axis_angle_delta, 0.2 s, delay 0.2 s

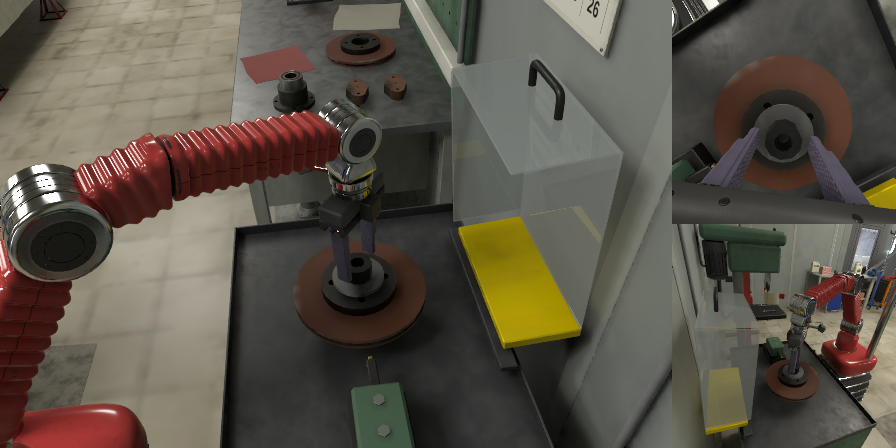R 599 301 1020, 0 1 -100, 63 78 1, 70. Camera 547 -382 1724, 2 74 -67, 99 -9 -7

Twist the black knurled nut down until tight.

position: 0.0 -0.1 -1.0; rotation: 0.41 -0.13 -0.90 0.1
